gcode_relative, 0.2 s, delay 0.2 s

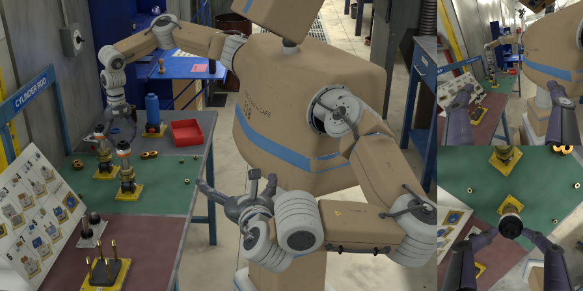R 351 -559 222, -1 -1 -100, -99 -11 1, 40, tips 0 -29 146, 0 28 147. L 281 257 484, -22 -97 -7, -97 23 -6, 126, tips 0 75 146, 0 -74 147. Base. Camera 641 1047 1013, -34 -82 -46, -92 39 -3

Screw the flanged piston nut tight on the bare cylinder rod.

T1 G91 G1 X-0.3 Y-0.2 Z-0.3 A-0.1 B0.2 C22.4 S27.9
T1 M100 (thumb) 0.0 4.5 0.0
T1 M100 (index) 0.0 -5.0 -0.1
